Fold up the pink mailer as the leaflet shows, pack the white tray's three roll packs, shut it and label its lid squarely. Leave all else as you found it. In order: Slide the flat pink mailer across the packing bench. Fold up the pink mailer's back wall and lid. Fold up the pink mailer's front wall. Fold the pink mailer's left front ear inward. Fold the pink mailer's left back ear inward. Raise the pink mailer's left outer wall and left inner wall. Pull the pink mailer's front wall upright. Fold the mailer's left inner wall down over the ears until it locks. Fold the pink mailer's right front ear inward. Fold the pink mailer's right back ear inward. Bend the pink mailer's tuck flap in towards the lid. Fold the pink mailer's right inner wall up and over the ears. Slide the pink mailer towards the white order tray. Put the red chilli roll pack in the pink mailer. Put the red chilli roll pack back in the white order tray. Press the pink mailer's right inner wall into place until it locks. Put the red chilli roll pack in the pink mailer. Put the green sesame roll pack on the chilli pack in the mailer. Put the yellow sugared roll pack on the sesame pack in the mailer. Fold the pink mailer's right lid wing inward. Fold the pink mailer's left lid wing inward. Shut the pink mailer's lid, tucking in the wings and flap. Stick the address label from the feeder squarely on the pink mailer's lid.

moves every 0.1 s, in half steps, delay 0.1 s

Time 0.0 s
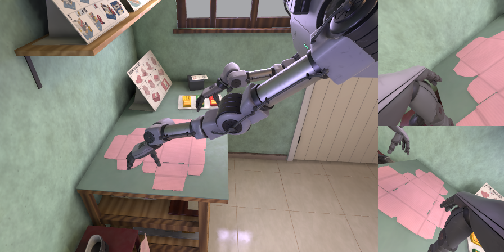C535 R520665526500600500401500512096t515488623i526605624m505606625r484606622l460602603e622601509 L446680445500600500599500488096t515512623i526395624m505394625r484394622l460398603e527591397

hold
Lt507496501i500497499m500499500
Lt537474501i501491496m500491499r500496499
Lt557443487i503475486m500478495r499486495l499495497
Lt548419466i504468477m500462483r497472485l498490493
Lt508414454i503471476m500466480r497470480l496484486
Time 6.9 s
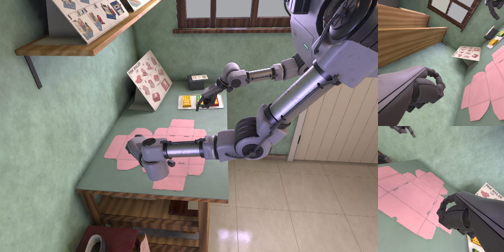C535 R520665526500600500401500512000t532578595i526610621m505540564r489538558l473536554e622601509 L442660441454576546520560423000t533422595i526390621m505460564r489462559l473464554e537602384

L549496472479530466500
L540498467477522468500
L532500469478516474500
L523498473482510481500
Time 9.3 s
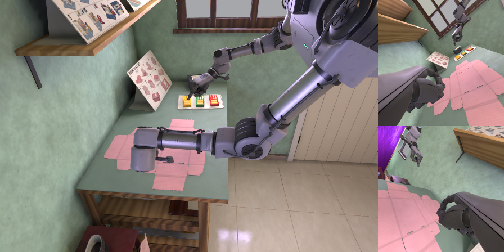C535 R505659545470594484417466456000t532578595i526610621m505540564r489538558l473536554e605583542 L457659431495594534513534407000t533422595i526390621m505460564r489462559l473464554e537602384

hold
R500500500
hold
B501497503
B503486511
B505472523
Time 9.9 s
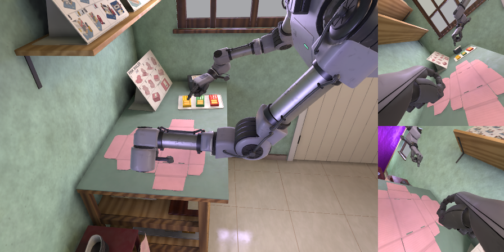C535 R505660545470594484417466456000t532578595i526610621m505540564r489538558l473536554e604583542 L457659431495594534513534407000t533422595i526390621m505460564r489462559l473464554e537602384

B508457535
B511446544
B513441549
B514440550
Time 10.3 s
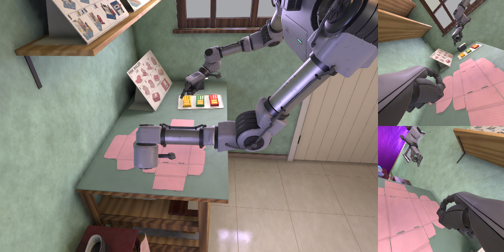C535 R493660552471594481421466449000t532578595i526610621m505540564r489538558l473536554e592583558 L456660434492594533522534409000t533422595i526390621m505460564r489462559l473464554e539602395

B513442548
B511450541
B508461532
B505475521
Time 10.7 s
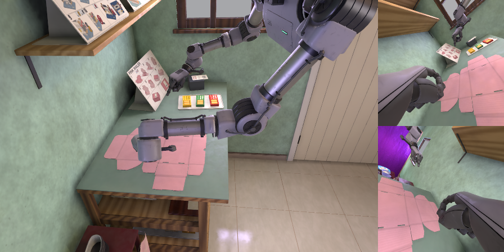C535 R473659562474594478429466438000t532578595i526610621m505540564r489538558l473536554e571583581 L452659440487594532534535412000t533422595i526390621m505460564r489462559l473464554e540602412

hold
hold
hold
hold
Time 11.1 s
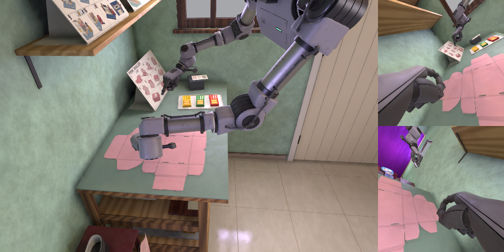C535 R467660563475594476432466436000t532578595i526610621m505540564r489538558l473536554e564583586 L451660441486594531537534414000t533422595i526390621m505460564r489462559l473464554e540602416

hold
hold
hold
R500504500 L500504500
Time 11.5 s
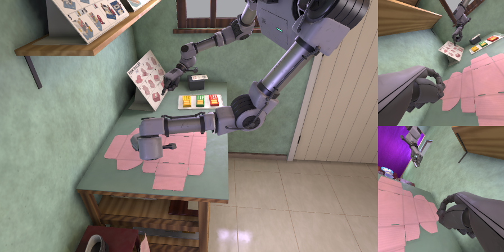C535 R467660563475594476431466436000t532578595i526610621m505540564r489538558l473536554e564583586 L451659441486594532537534414000t533422595i526390621m505460564r489462559l473464554e540602416

R500512500e500512500 L500512500e500512500
R500524500e500524502 L500524500e500526500
R500536500e500536502 L500536500e502540500
R500546500e500546498 L500546500e500542500
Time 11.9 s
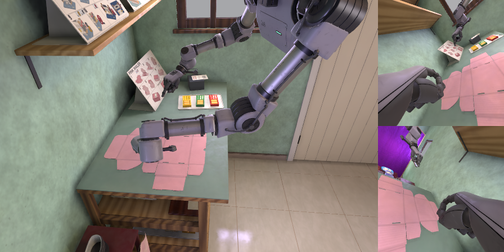C535 R467663563475594476431466436000t532578595i526610621m505540564r489538558l473536554e564586586 L451663441486594532537534414000t533422595i526390621m505460564r489462559l473464554e540604416

R500554500e498552492 L500554500e496542498
R500552500e498550494 L500552500e498542498
R500544500e500544498 L500544500e500542500
R500542500e500542500 L500542500e500544500
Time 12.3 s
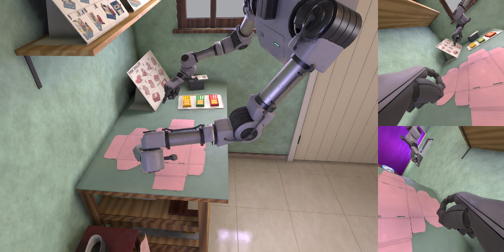C535 R467674563475594476431466436000t532578595i526610621m505540564r489538558l473536554e564596585 L451674441486594532537534414000t533422595i526390621m505460564r489462559l473464554e540613416

R500544500e500544500 L500544500e500544500
R500546500e500544500 L500544500e500544500
R500544500e500544500 L500544500e500544500
R500540500e500542502 L500540500e500544500
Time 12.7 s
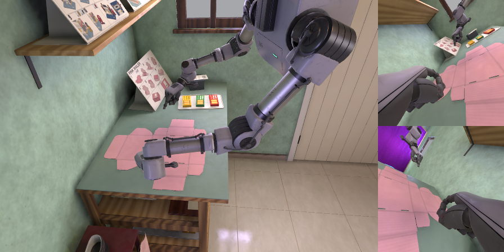C535 R467683563475594476431466436000t532578595i526610621m505540564r489538558l473536554e564605585 L451683441486594532537534414000t533422595i526390621m505460564r489462559l473464554e540622416

R500540500e502540502 L500540500e500544500
R500542500e500544502 L500542500e500544500
R500546500e500544500 L500546500e500544500
R500544500e500544500 L500544500e500542500
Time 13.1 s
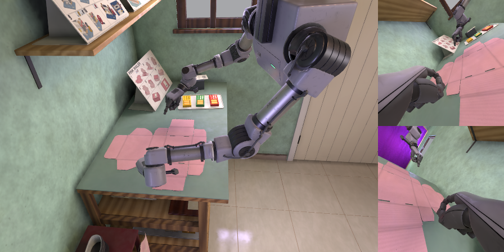C535 R467691563475594476431466436000t532578595i526610621m505540564r489538558l473536554e564613585 L451691441486594532537534414000t533422595i526390621m505460564r489462559l473464554e540631416

R500542500e500542500 L500542500e500544500
R500542500e500542502 L500542500e500544500
R500540500e502542502 L500542500e502546500
R500534500e502536506 L500534500e502546502
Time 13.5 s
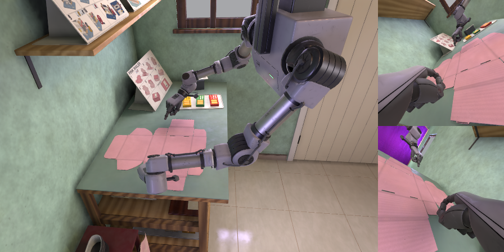C535 R467700563475594476431466436000t532578595i526610621m505540564r489538558l473536554e564622585 L451700441486594532537534414000t533422595i526390621m505460564r489462559l473464554e540640416

R500524500e503526508 L500524500e504536502
Le502518502
hold
hold
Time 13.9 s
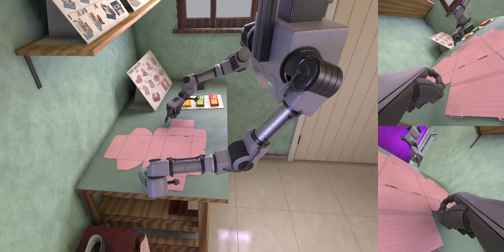C535 R467704563475594476431466436000t532578595i526610621m505540564r489538558l473536554e564628586 L451704441486594532537534414000t533422595i526390621m505460564r489462559l473464554e540647416

hold
hold
R502528500 L502528500
R504552502 L502552500
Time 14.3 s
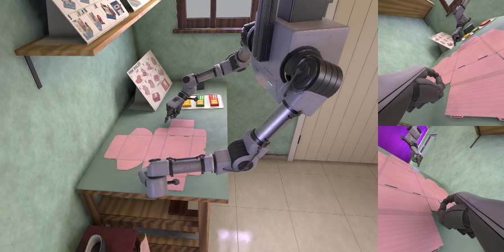C535 R467705563475594476432466436000t532578595i526610621m505540564r489538558l473536554e564628586 L451705441486594532537534414000t533422595i526390621m505460564r489462559l473464554e540647416

R504558498 L502556500
R502542498 L500540498
R500524502 L500524502500500500500
hold
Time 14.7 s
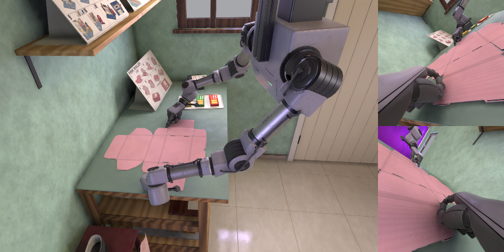C535 R468714563475594476432465436000t532579594i527612621m505540564r489538558l473536554e562634580 L451714441486594532537535414000t533422594i527389621m505460564r489462559l473464554e537645414

hold
hold
R502504498t500498502i500496502 L506506504
R504504496t500497502i500495502 L508504506t500502502i500503501
R506504494t501497503 L509504509
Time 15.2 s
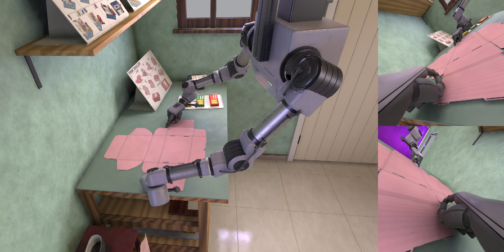C535 R468715563474594476432465436000t532579593i527613620m505540564r489538558l473536554e562635580 L451714441486594532537535414000t533421593i527388621m505460564r489462559l473464554e536645414

R510506493 L512504505t500502503i500503501
R513506483i500496501 L520506493
R516506471 L529506478498498498500
R521506453i500496501 L543506459498496498500i500502501
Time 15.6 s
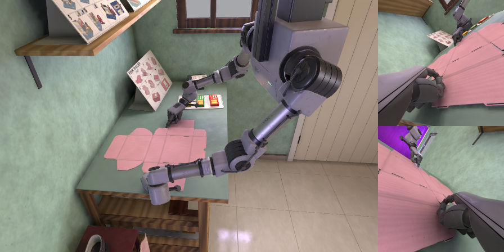C535 R468714562474594476431465436000t533578595i527611621m505540564r489538558l473536554e563635580 L452714442486594532537535414000t533422595i526390621m505460564r489462559l473464554e539646414

R524508439t500499501 L554506443498494500500
R529508426 L565506428498494500500
R531508418t499500500i500497501 L573508418498494498500
R531508414 L575508416498494498500t500501500
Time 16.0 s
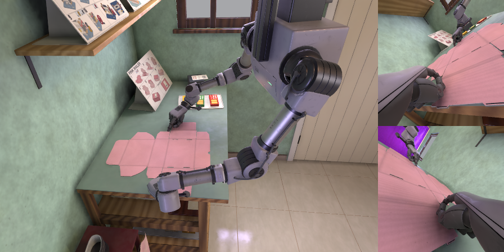C535 R472714551474593476431464436000t533577595i526610621m505540564r489538558l473536554e569637577 L461714431484594531540535415000t533422595i526390621m505460564r489462559l473464554e551652410

R532508412i500496502 L575506414498492498500
R532506412 L575508416500492498500i500503501
R532506412i500497501 L577508417500494500500
R532506410i500497501 L577508417498494500500i500504502
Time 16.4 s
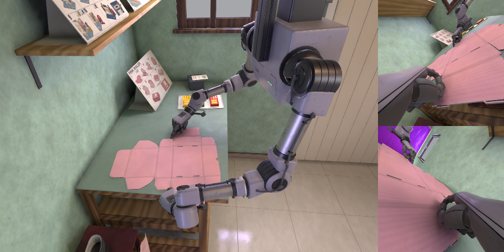C535 R477714535474593476432464436000t532578594i526610621m505540564r489538558l473536554e578643568 L475714415483594531546535418000t533422594i527389621m505460564r489462559l473464554e567656398

R532506412 L575510420498492498500t500501501
R527506426 L562504434i500501500
R522506443t501500501 L547502447500496500500t500500501
R514506461t501499501 L532500464500496500500i500499499
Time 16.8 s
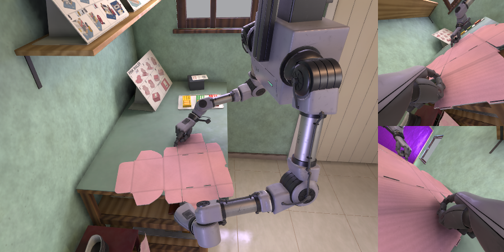C535 R482714517474593475432464436000t532578594i527611621m505540564r489538558l473536554e586650553 L490716399482594529550534420000t533423595i526392622m505460564r489462559l473464554e581654384

R512506473 L524500475t500499500i500498499
R509506485 L513500489
hold
hold
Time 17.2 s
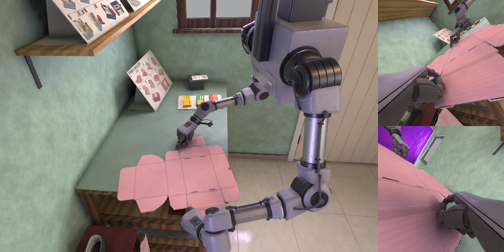C535 R484714512474593476432464436000t533578594i527611621m505540564r489538558l473536554e588652546 L494716393482594529551534421000t533422595i526391621m505460564r489462559l473464554e587652378

Ri500495502
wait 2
L502502498
L502502496i500499500
hold
Ri499495502
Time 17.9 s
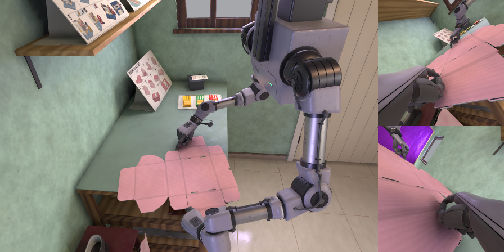C535 R484714511474593475432464436000t533578594i527611621m505540564r489538558l473536554e588652546 L495716393482594529551535421000t533422595i526390621m505460564r489462559l473464554e587652378

Rt500499502
Ri499494502 Lt500501500
R502500502 L500494496
R500490506t500498501 L500482492
R512472499502494496500t500499500 L493474478498498500500
R535456480500486494500t500500499i500498501 L481470459498494500500
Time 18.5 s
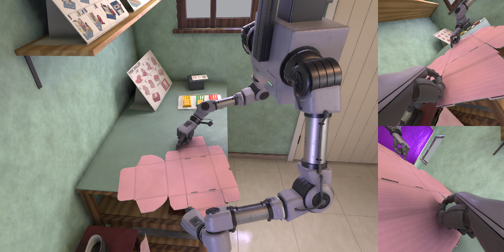C535 R484713512475594476432465436000t533577596i526606623m505540564r489538558l473536554e588651547 L495713392482594529551534421000t533422595i526390621m505460564r489462559l473464554e587652377

R559458458497476492500t500501499i500503499 L463476446498490500500
R576476443493468492500i500504498 L449488445498486498500
R586492437493464490500i500504498 L439498450498482498500
R590500435493464490500 L435504456496480498500
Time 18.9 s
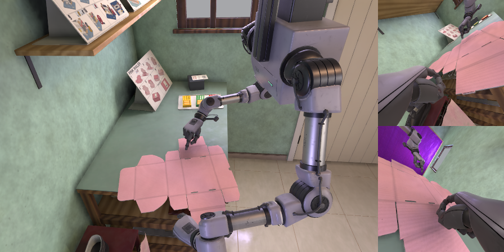C535 R498706503485594470442467425000t533578595i526608622m505540564r489538558l473536554e594650547 L486710381480595526558533425000t533423595i526390621m505460564r489462559l473464554e583649372

R586512433491466489500i500501500 L450504465496484498500
R580528435493472490500 L475502482
R561536452495480492500
R534532474
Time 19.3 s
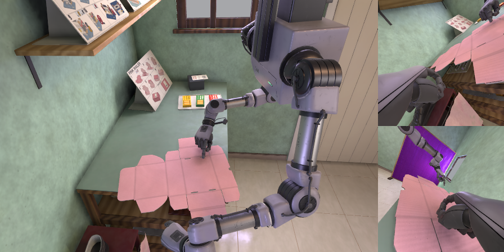C535 R515710489498593464457467416000t533578595i526610621m505540564r489538558l473536554e600650537 L478710375480595523565531430000t533423595i526390621m505460564r489462559l473464554e574649372

R508532498 L500500502
R499538510
R499534510
R502526506
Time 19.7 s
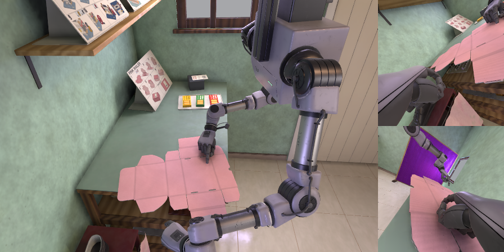C535 R518715489500592462459465416000t533580592i527616619m505540564r489538558l473536554e600650535 L478710376479595523565531430000t533423595i526390621m505460564r489462559l473464554e574649372

Ri499492504
Rt499496505i499490504
Rt499495506
Rt499495507
Rt499494507
Rt499493508i499489504 L498498498
Rt499492508i499488505
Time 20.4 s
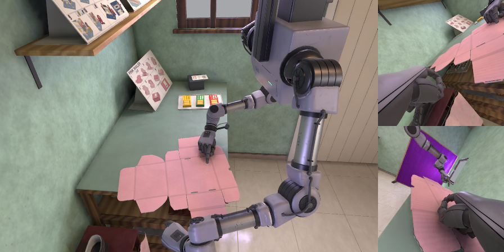C535 R518716489500592461460464416000t533581591i527617618m505541563r489538558l473536554e599650536 L478710376479595523564531430000t533423595i526390621m505460564r489462559l473464554e574649372

Rt499492509i499487505m500499501 L498498498
Rt498491510i499487505
Rt498491510i499486506
Rt498490510i498485506 Lt500499500
Rt498490511i498484506m500500501 Lt505497500i501494497m500501505r500501501
Rt498489511i498482506 Lt515491497i501487493m500496534r501504515l500502506
Rt498489511i498481506 Lt520484490i503476484m500455561r499482550l500496530
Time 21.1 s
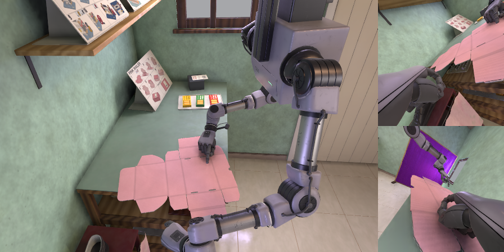C535 R518715488500592460459463416000t533580592i527615619m505540564r489538558l473536554e599650536 L478710375479595523564531430000t534421595i527388621m505460565r489463559l473464554e574649372

Rt498489511i498480506m500501500 Lt516480483i503476482m500396537r495427556l492460549
R502522506508500498500t498489511i498479506 Lt507483483i502484486m500395500r491397522l484421528
R502524506t498489511i498479506m500500499 Lt498489489i501491491r493420490l484426501
R502524506i498479506 Lt500496496
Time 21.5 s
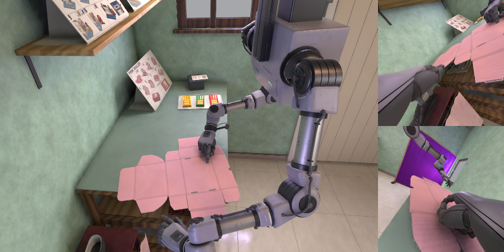C535 R518715488499592460459463416000t533579593i527613620m505540564r489538558l473536554e600650536 L478710375479595523564531430022t557401579i530361601m505367619r484396621l466424605e574649372

Rt498489511i498478506 Lt499498499m500495494r499490491l497488491
L496506504t500499499r499493494l499494494
Ri498477506 L477534517498504498500l499495495
L458564533496508498500t501500500r500497497
